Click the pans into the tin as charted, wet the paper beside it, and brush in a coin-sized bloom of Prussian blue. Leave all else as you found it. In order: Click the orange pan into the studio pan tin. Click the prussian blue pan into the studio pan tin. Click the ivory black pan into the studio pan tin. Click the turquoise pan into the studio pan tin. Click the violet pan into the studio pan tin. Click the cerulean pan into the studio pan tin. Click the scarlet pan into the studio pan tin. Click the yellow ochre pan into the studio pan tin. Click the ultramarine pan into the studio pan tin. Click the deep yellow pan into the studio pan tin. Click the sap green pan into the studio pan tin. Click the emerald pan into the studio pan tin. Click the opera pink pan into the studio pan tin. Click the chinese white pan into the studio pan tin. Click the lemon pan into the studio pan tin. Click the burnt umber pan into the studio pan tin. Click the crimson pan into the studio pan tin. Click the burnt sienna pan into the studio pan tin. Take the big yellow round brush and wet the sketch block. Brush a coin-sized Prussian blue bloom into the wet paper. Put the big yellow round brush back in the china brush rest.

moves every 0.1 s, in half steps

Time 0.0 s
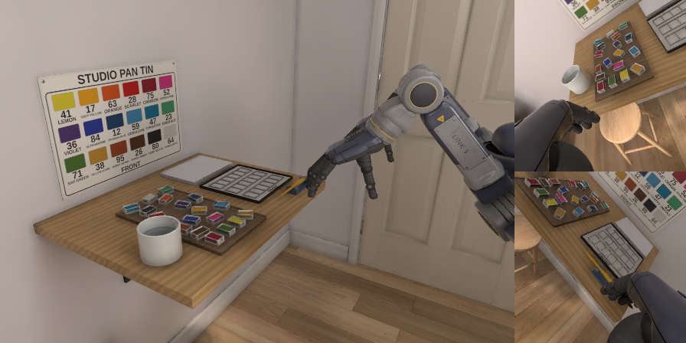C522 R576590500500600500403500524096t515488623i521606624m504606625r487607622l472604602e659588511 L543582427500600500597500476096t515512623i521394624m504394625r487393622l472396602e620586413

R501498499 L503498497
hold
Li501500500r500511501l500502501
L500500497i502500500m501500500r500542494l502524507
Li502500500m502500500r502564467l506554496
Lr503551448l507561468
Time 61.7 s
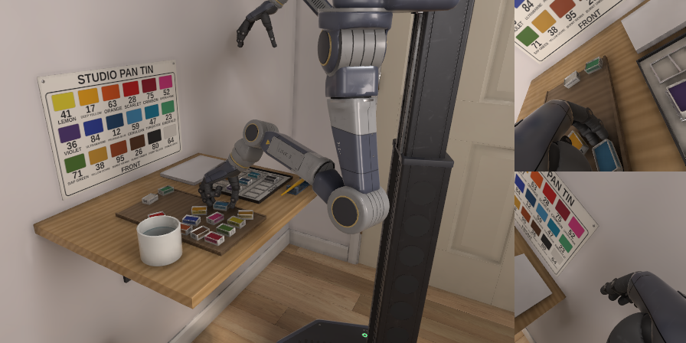C522 R499523593500600500402500518096t515488623i521606624m504606625r487607622l472604602e581520610 L476618485498600500595502470042t515482624i524425625m507424625r490459566l479461560e550587417

Li500505500
Lt500501500i500499500
Lt501490498i499505499m500504499r500500499l500500499
Lt502479495i499510498m499509497r500500497l500500497
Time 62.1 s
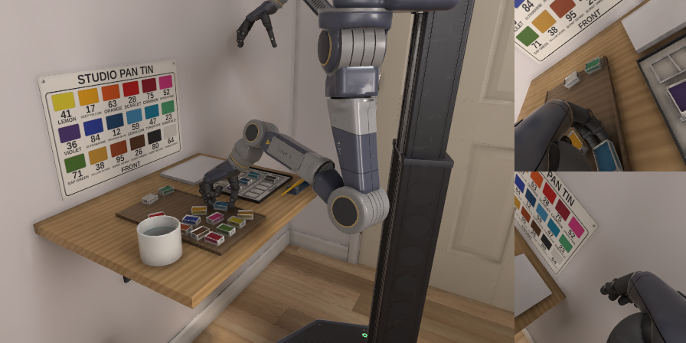C522 R499523593500600500402500518096t515488623i521606624m504606625r487607622l472604602e581520610 L476618485498600500595502470036t515479624i524428625m507428625r490459565l479461559e550587417

Lt502471492i498514497m499513496
Lr500500497
L501494499t502472492i499515496m500514496r500500497l501499498
L501484499l501499498
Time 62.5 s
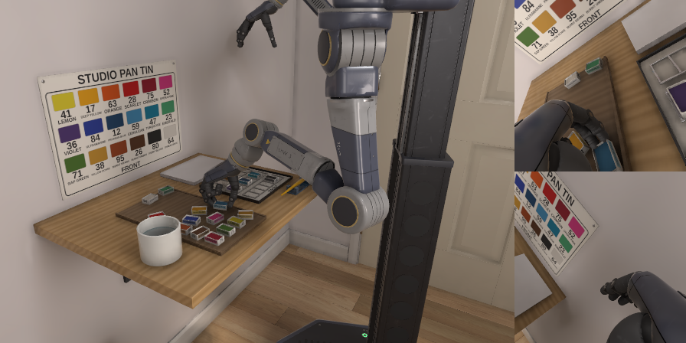C522 R499523593500600500402500518096t515488623i521606624m504606625r487607622l472604602e581520610 L476617485498600500595502470034t515478624i524429625m506429625r490459561l479460556e549587418

L503472503i499515496r500500497l501499498
L506460511500502500500l500500498
L513462528500504500500r500499497l500500498
L520474547500508500500
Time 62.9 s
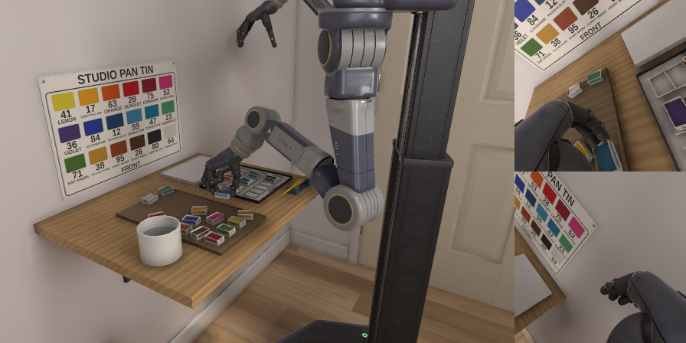C522 R499523593500600500402500518096t515488623i521606624m504606625r487607622l472604602e581520610 L477610490498600501595502468034t515478624i524429625m507429625r490459558l479460553e548588422

L527484566500510500500r500499498l500499498
L532492579500510500500
L535496587500512500500
L537498588501514501500r499499499l500499499
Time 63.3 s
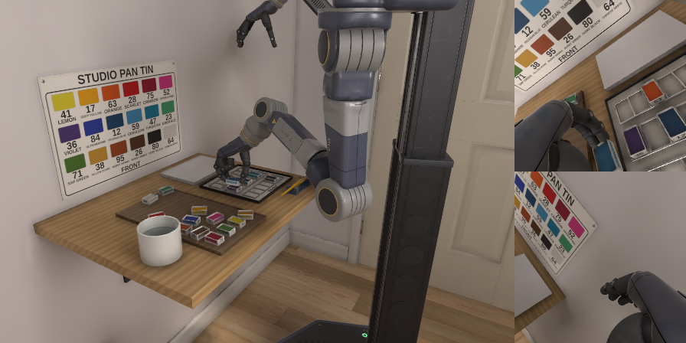C522 R499523593500600500402500518096t515488623i521606624m504606625r487607622l472604602e581520610 L484609508499600500592501460034t515478624i524429625m507429625r490458557l478459552e546589433

L538500590501514501500
L537502588500512500500
L533504583500510500500
L528506571503510500500e503492548
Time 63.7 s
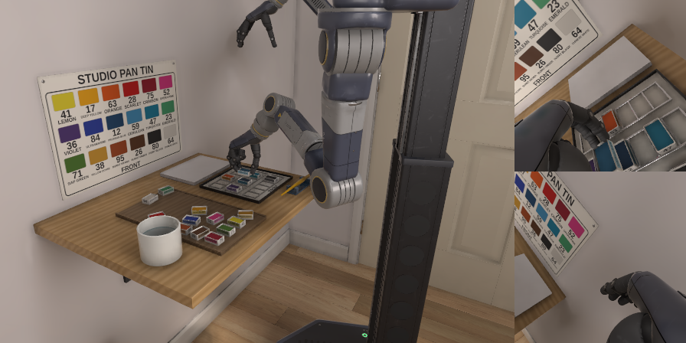C522 R499523593500600500402500518096t515488623i521606624m504606625r487607622l472604602e581520610 L491609527498600500588502452034t515478624i524429625m507429625r490458556l478458551e544588446

L523512552503508500500
L516520533500506500500
L510518516
L503508505
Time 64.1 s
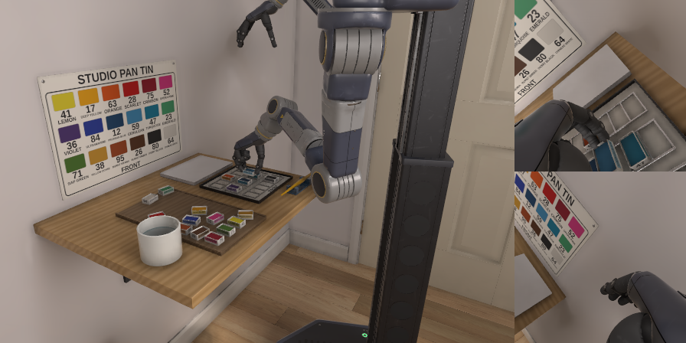C522 R499523593500600500402500518096t515488623i521606624m504606625r487607622l472604602e581520610 L494613534498600500586502449034t515478624i524429625m507429625r490458556l478458551e545587451

hold
hold
L503500497
L503504497
L501514499
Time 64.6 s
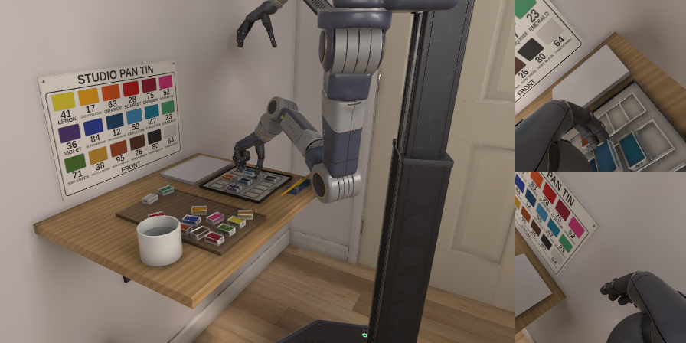C522 R499523593500600500402500518096t515488623i521606624m504606625r487607622l472604602e581520610 L494614534498600501586502449034t515478624i524429625m507429625r490458556l478458551e545587450

L500520500
L500518500
L501512499
L503510497t504471491m499513495r500499499
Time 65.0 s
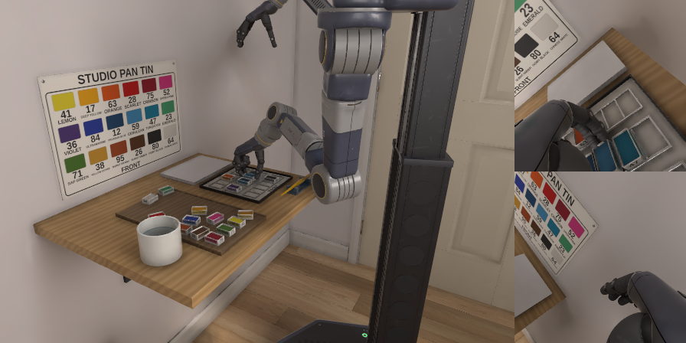C522 R499523593500600500402500518096t515488623i521606624m504606625r487607622l472604602e581520610 L494617535499600501586502449034t515478624i524429625m507429625r490458556l478458551e545588450

L501512499
L501514499
L501516496
L501522496
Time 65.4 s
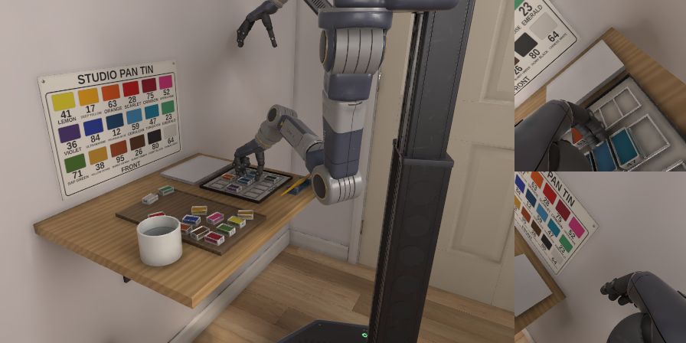C522 R500522593500600500402500518096t515488623i521606624m504606625r487607622l472604602e581520610 L494619535498600501586503449034t515478624i524429625m506429624r490457556l478458551e545588449

L501524496
Lt502471492
L501520496499500499500
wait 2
L501510496t501485497i499507499m500506499
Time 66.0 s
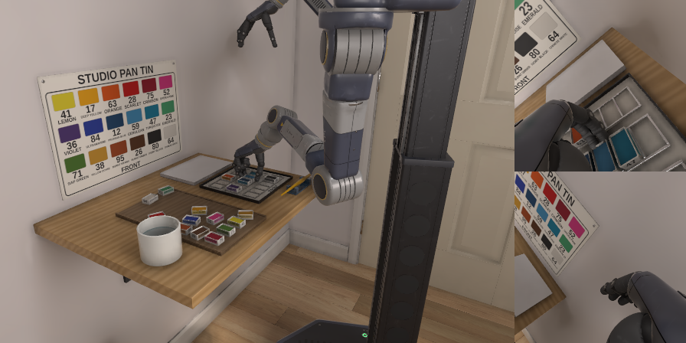C522 R500523593500600500402500518096t515488623i521606624m504606625r487607622l472604602e581520610 L494619535498600502586503449034t515479624i524430625m506430624r490457556l478458551e545588449

L504502496t500499500i500500501m500501500
L503500497t500502500i500499500m500499500
L503498497t500503500i500498500m500498500
L504494496t500503500i500497500m500497500
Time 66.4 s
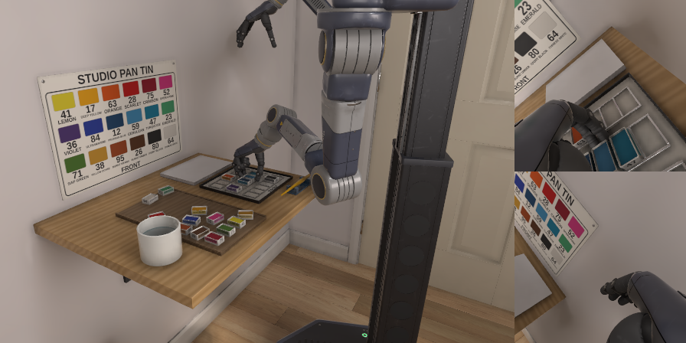C522 R499523593500600500402501518096t515488623i521606624m504606625r487607622l472604602e581520610 L494619535499600501586502449039t515481624i524428625m506428625r490457556l478458551e545588449

L504490496i500497500
L503482497
L500470497
L492464491500496500500r500501502l500501501
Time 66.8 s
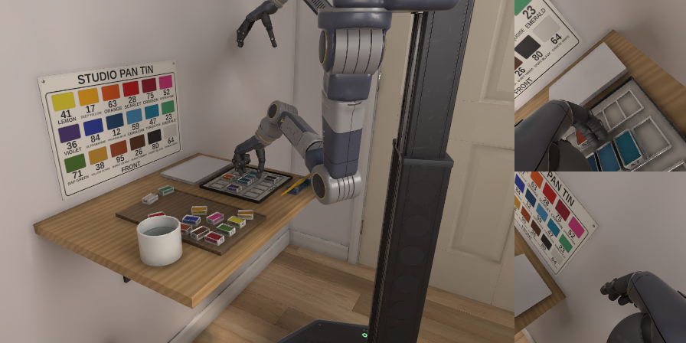C522 R499523593500600500402500518096t515488623i521606624m504606625r487607622l472604602e581520610 L494615534498600501586502449043t514483624i524425625m506425625r490457556l478458551e545587450

L485462481500490500500m500499500r500504503l501502505
L472470465500484500500i500499500r500501505l500501503
L459482450500478500500r500501504l501502505
L445490435500470500500t501499500m500499501r500498505l500501504
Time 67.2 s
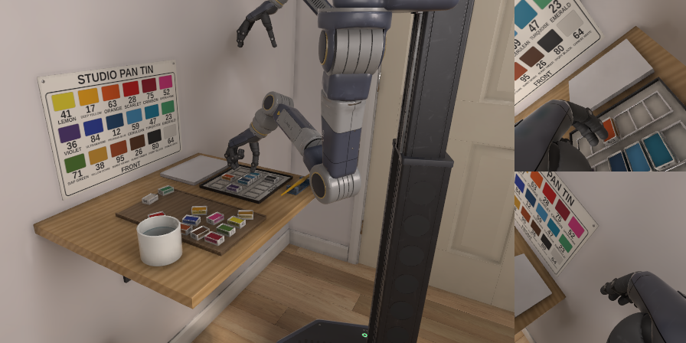C522 R499523593500600500402500518096t515488623i521606624m504606625r487607622l472604602e581520610 L488609528498600501591502459044t514484624i524424625m506424625r490459560l478460555e544587450

L437494426500466500500r500501505
L434496423500464500500r500501504
L434498423500464500500l501500501
L434498423499464501500r500500501l501500501
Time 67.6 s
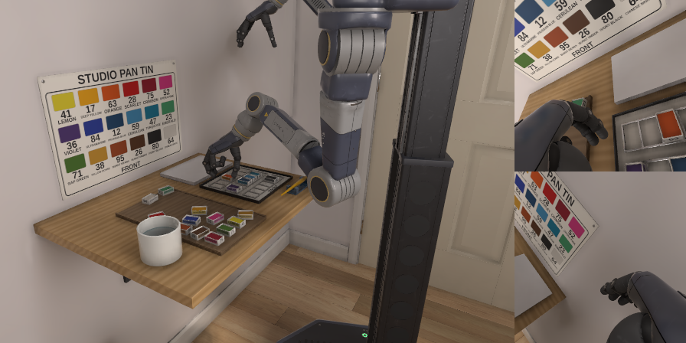C522 R499523593500600500402500518096t515488623i521606624m504606625r487607622l472604602e581520610 L473608511499600501599501485044t515483624i524424625m506424626r490460565l478461558e543588448

L433500422499464501500e498498511
L433500422500464500500
L434498423500464500500
L436498422499462501500
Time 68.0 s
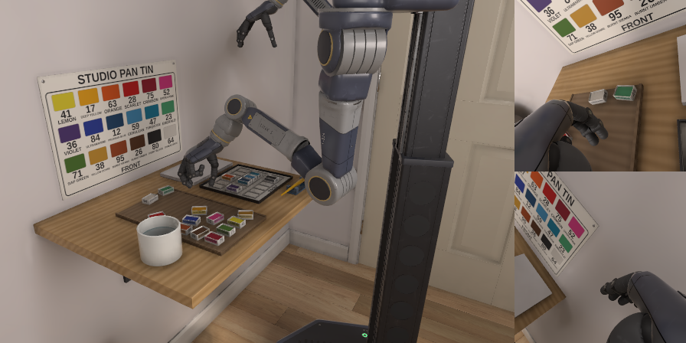C522 R499523593500600500402500518096t515488623i521606624m504606625r487607622l472604602e581520610 L458608495499600500599501512044t515483624i524424625m506424626r490460566l479461559e542587451

L434500423499464501500
L434502423499464501500
L436502425500464500500
L445504433501468501500
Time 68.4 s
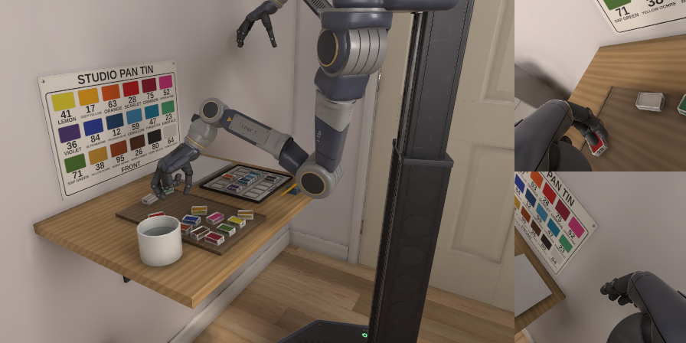C522 R499523593500600500402500518096t515488623i521606624m504606625r487607622l472604602e581520610 L445608480499600499593501536044t515483624i524424625m506424626r490460566l479461559e536585457

L454506443500474503500
L468510461499482501500
L480512474499490501500
L491508486
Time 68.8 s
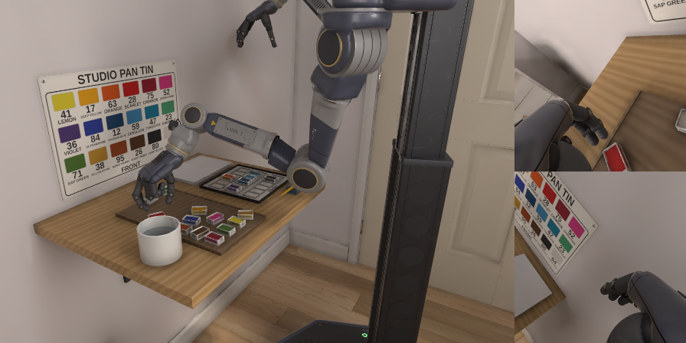C522 R499523593500600500402500518096t515488623i521606624m504606625r487607622l472604602e582520610 L436611469499600499585502552044t515483624i524424625m506424626r490460566l479461559e531583460

L500504494500498500500
hold
hold
L501512499
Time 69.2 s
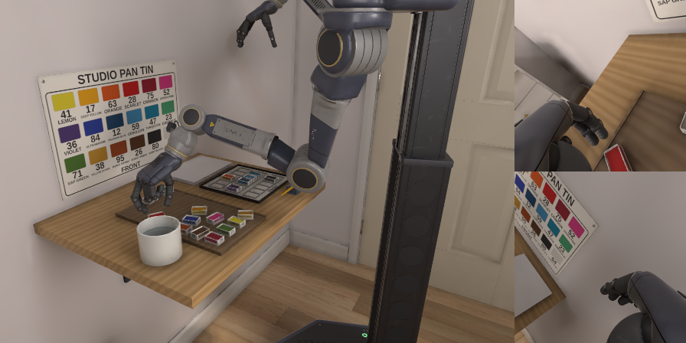C522 R499523593500600500402500518096t515488623i521606624m504606625r487607622l472604602e582520610 L435611469499600499585502553044t515483624i524424625m506424626r490460566l479461559e531583460

L501526499500502500500
L501528499
L501522499
L501516499
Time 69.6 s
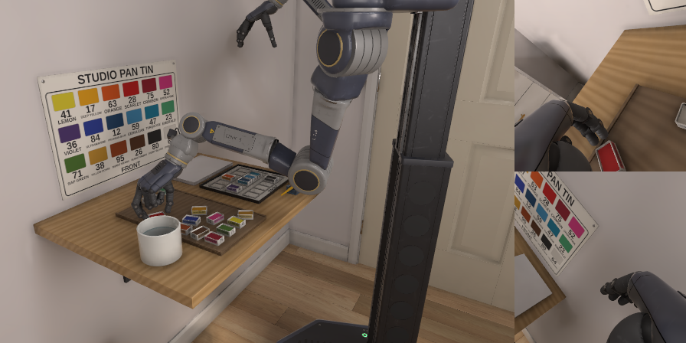C522 R499523593500600500402500518096t515488623i521606624m504606625r487607622l472604602e582520610 L435617469499600499585502552044t515483624i524424625m506424626r490460566l479461559e532584459

L503510497
hold
hold
hold
Lt500495500i500505500m500506500
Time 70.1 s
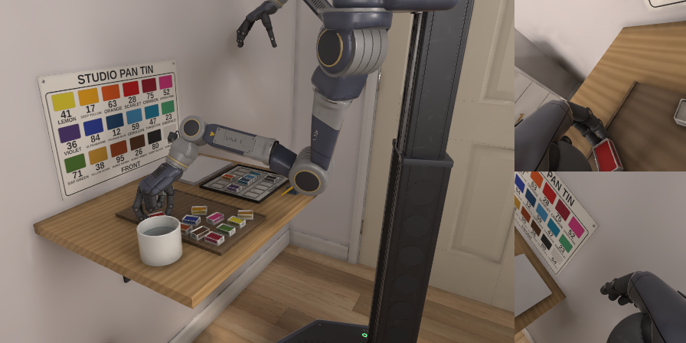C522 R499523593500600500402500518096t515488623i521606624m504606625r487607622l472604602e582520610 L435618469499600499585502552044t515483624i524424625m506424626r490460566l479461559e532584458

hold
Lt500495500i500505500m500506500
Lt500499500i499500500m500501499
Lt500489498i499504499m500505498r500500499l500500499
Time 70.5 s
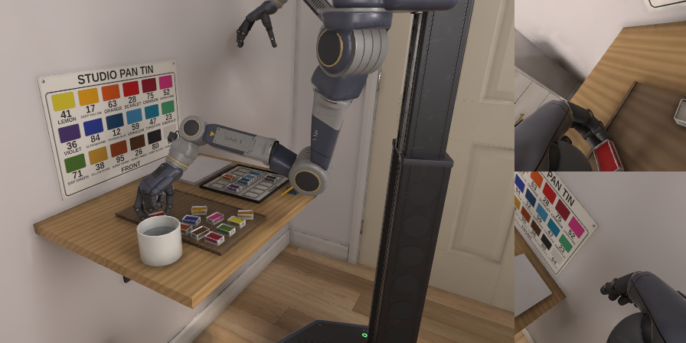C522 R499523593500600500402500518096t515488623i521606624m504606625r487607622l472604602e582520610 L435618469499600499585502552038t515481625i523428625m506428626r490460566l479461559e532584458

Lt501478494i499509498m500510496r500500497l500500497
Lt502471491i499514497m499514495
Lr500500497
L501494499t502473492i499515497m499515495r500500497l501499498
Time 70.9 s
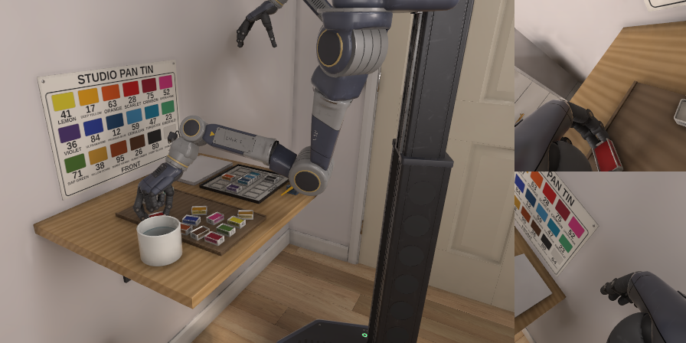C522 R499523593500600500402500518096t515488623i521606624m504606625r487607622l472604602e582520610 L435618469499600499585502552034t515477624i523428625m506428625r490460563l479460556e532584458

L501484499l501499498e501496511
L504470504501502501500i499515496r500500497l501499498
L511462512501506501500r500500497l500500498
L519462524500512500500
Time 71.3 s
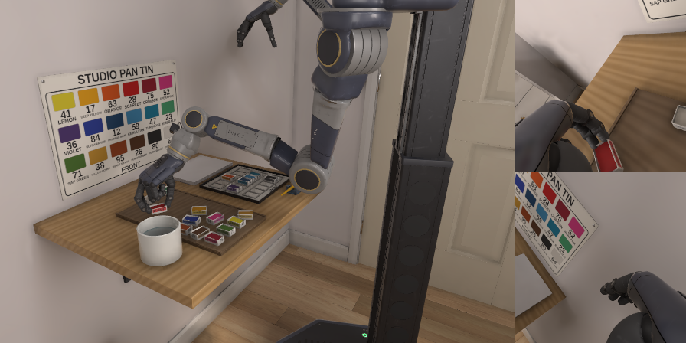C522 R499523593500600500402500518096t515488623i521606624m504606625r487607622l472604602e582520610 L437612471498600499587502550034t515478624i524429625m506429625r490460559l479459553e533584460

L528474544500520500500t503472491r500499497l500500498
L541484560500526500500
L548492572500532500500
L553494579500536500500r500499499l500499499
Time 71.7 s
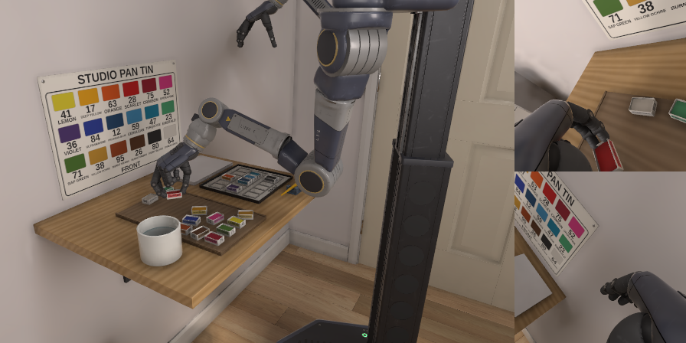C522 R499523593500600500402500518096t515488623i521606624m504606625r487607622l472604602e582520610 L444609483498600499594502533034t515478624i524429625m506429625r490459557l479459552e536585458

L555496583500536500500
L553498585501536499500
L553500582501536499500r499498499
L553500582500536500500
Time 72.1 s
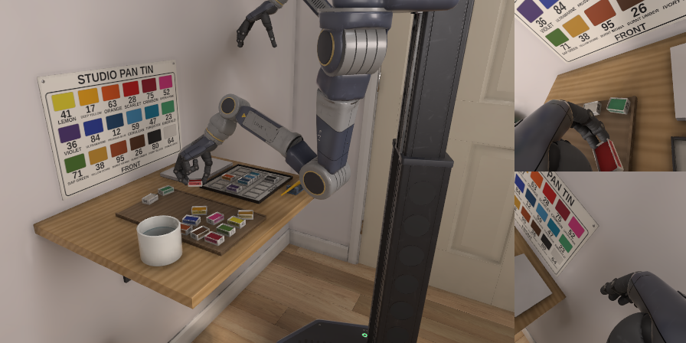C522 R499523593500600500402500518096t515488623i521606624m504606625r487607622l472604602e581520610 L457608504498600500600502503034t515478624i524429625m506429625r490458556l478458551e539586456

L553500582500536500500
L555498583501536499500e509496514
L555500583501536499500e510494516
L553500582501536499500e505494518
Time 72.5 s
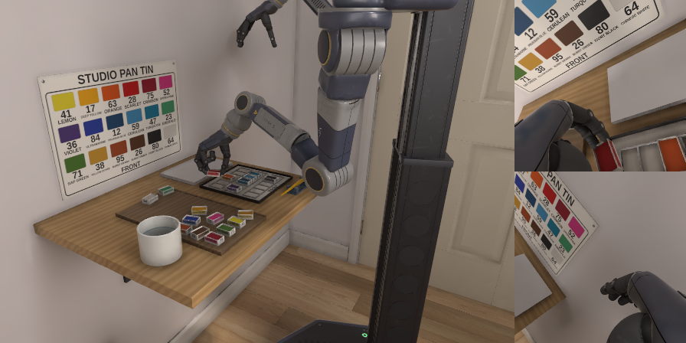C522 R499523593500600500402500518096t515488623i521606624m504606625r487607622l472604602e581520610 L467608520498600500598502479034t515478624i524429625m506429625r490457556l478458551e541585458

L553502582501536501500
L550504576501534501500
L542506564500528500500
L533512548501522499500
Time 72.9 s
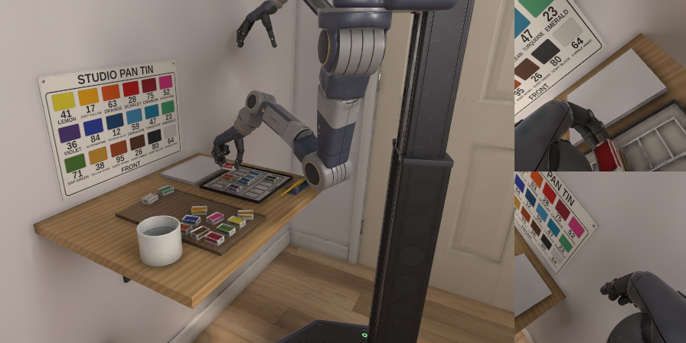C522 R499523593500600500402500518096t515488623i521606624m504606625r487607622l472604602e581520610 L478610539498600500589502453034t515478624i524429625m506429625r490457556l478458551e541584462

L522520533503516500500
L512518516
L507508504500502500500
hold
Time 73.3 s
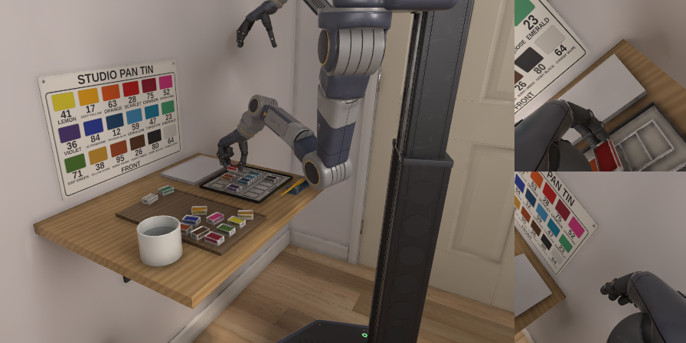C522 R499523593500600500402500518096t515488623i521606624m504606625r487607622l472604602e581520610 L481613542498600501586502449034t515478624i524429625m506429625r490457556l478458551e541584462

hold
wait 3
L498498496
hold
hold
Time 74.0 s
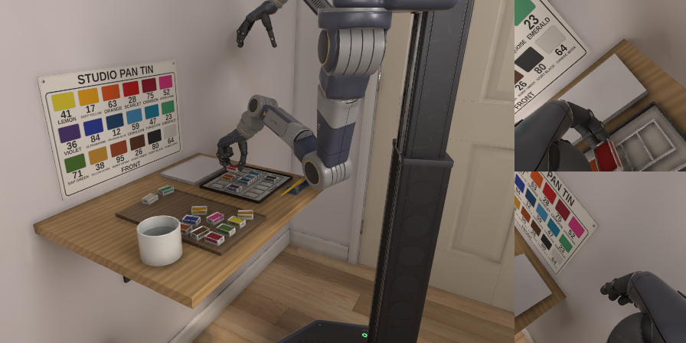C522 R499523593500600500402500518096t515488623i521606624m504606625r487607622l472604602e581520610 L480613542498600501586502449034t515478624i524429625m506429625r490457556l478458551e541584462

hold
L501510499500504500500
L501520499
L501520499
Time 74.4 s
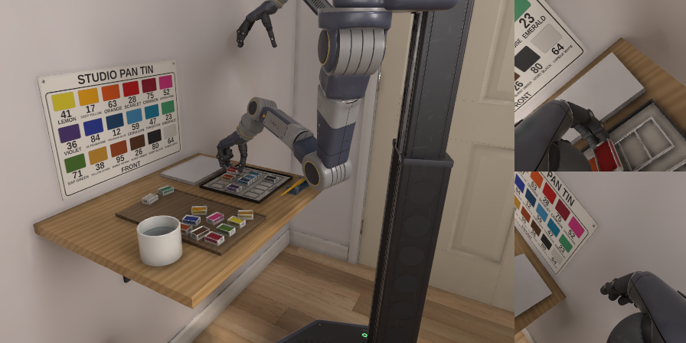C522 R499523593500600500402500518096t515488623i521606624m504606625r487607622l472604602e581520610 L480615542499600501585502447034t515478624i524429625m506429625r490457556l478458551e541584461

L501514499501502501500
L503512497
L503512497
L501514499
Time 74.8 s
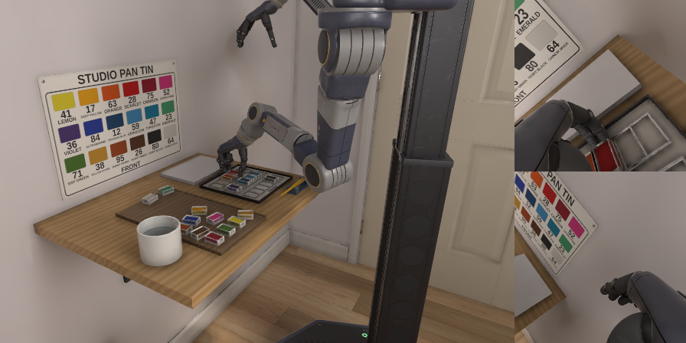C522 R499523593500600500402500518096t515488623i521606624m504606625r487607622l472604602e581520610 L480618542498600501585502447034t515478624i524429625m506429625r490457556l478458551e541584460

L501514499
L503518497m500513496
L503522497
L503522497
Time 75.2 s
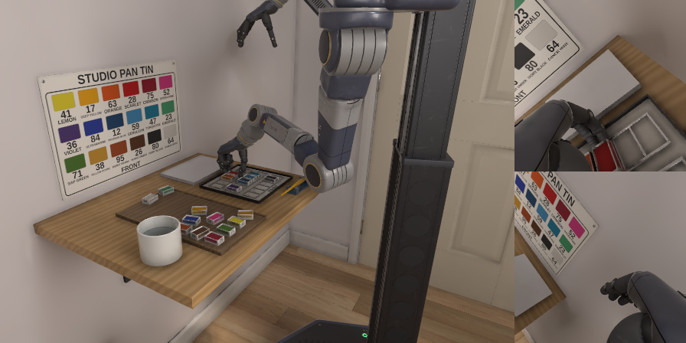C522 R500522592500600500402500518096t515488623i521606624m504606625r487607622l472604602e581520610 L480619542497600502585503447034t515479624i524430625m506430624r490457556l478458551e541584460

hold
hold
L503512497t501485497i499506499m500507498
L504502496t500499500i500500501m500501500
L504500496t500502500i500499500m500499500
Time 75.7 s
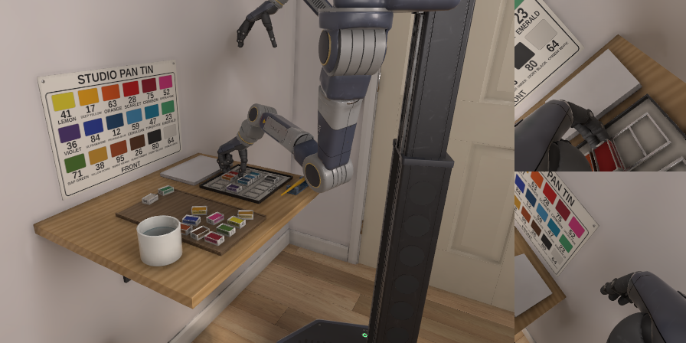C522 R499523593500600500402500518096t515488623i521606624m504606625r487607622l472604602e581520610 L480619542498600501585503447036t515479624i524429625m507429625r490457556l478458551e541584460

L503498497t500503500i500498500m500498500
L504494496t500503500i500497500m500497500
L504490496t500503500i500497500m500497500
L503480497
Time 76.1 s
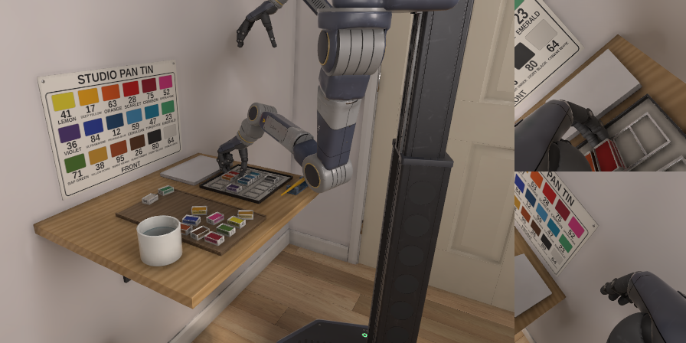C522 R499523593500600500402500518096t515488623i521606624m504606625r487607622l472604602e581520610 L481618542498600501585502447043t515483624i524426625m507426625r490457556l478458551e541585460

L501470499
L502464489500498500500r500501502l500501501
L504462477500494500500t500499500m500499500r501503503l500501503
L507470458500490500500i500499500r500501505
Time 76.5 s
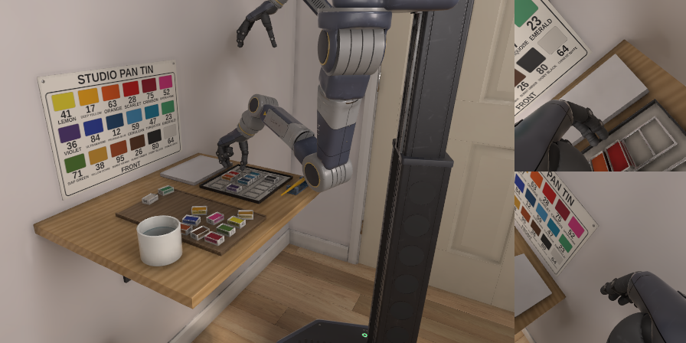C522 R499523593500600500402500518096t515488623i521606624m504606625r487607622l472604602e581520610 L481611540498600501586502449044t515484624i524425625m507425625r490458557l478459552e541584460

L512482438500486500500r500501503l501502506
L515490423500482500500r500499505l500500503
L516492410499480499500r500501505l500500503
L515496404499478499500r500501505l500500502
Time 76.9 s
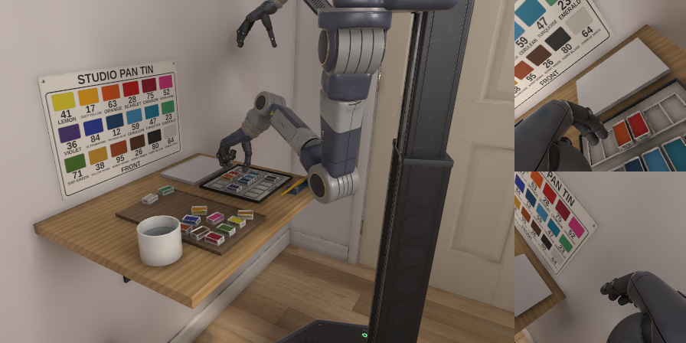C522 R499523593500600500402500518096t515488623i521606624m504606625r487607622l472604602e581520610 L483608527498600501591503458044t515483624i524424625m507424625r490459562l478460557e544588449

L517498405500478500500l501501503
L517500405500478500500
L517500405499478499500
L517500405499478499500
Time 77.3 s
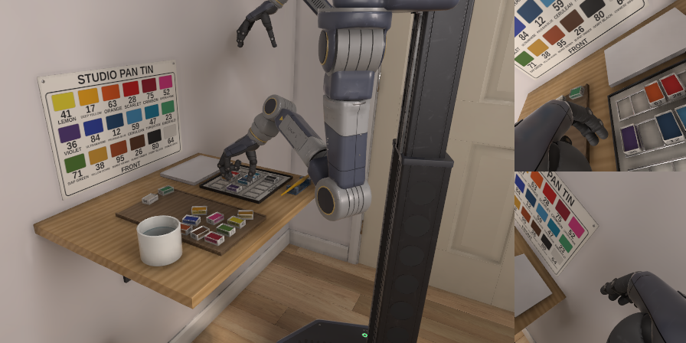C522 R499523593500600500402500518096t515488623i521606624m504606625r487607622l472604602e581520610 L487608504498600501597502476044t515483624i524424625m507424625r490460566l479461560e546589431

L517502405500478500500
L517502405500478500500e500484415
L515502407499478499500e499480416
L513504418499482499500
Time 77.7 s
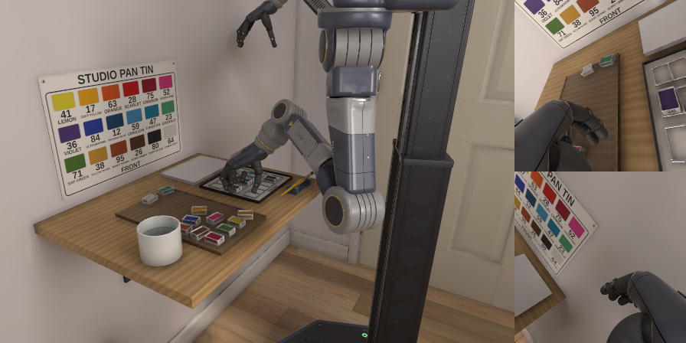C522 R499523593500600500402500518096t515488623i521606624m504606625r487607622l472604602e581520610 L490608486498600501599502490044t515483624i524424625m507424625r490460566l479461560e546586412

L511508433499484499500
L508512451500488500500
L505514470500494500500
L505510486
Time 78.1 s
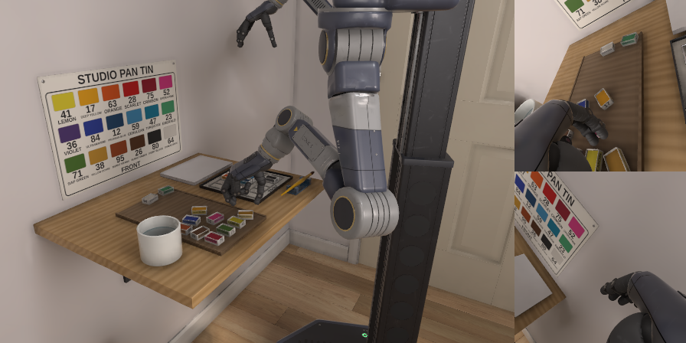C522 R499523593500600500402500518096t515488623i521606624m504606625r487607622l472604602e581520610 L492611473498600501600502501044t515483624i524424625m507424625r490460566l479461560e548581401

hold
hold
hold
hold
L500514497
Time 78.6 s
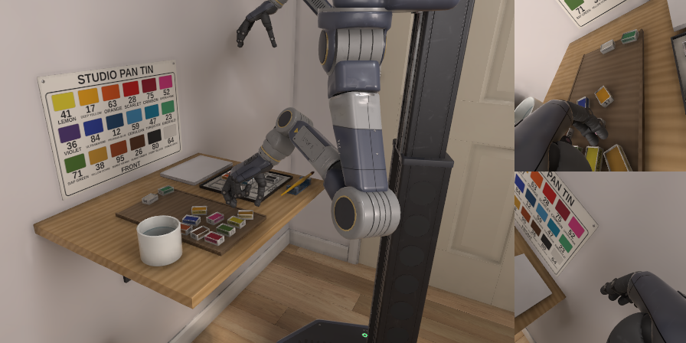C522 R499523593500600500402500518096t515488623i521606624m504606625r487607622l472604602e581520610 L492611472498600500600502501044t515483624i524424625m507424625r490460566l479461560e548581401

L500526497
L501528499
L501524499
L501516499
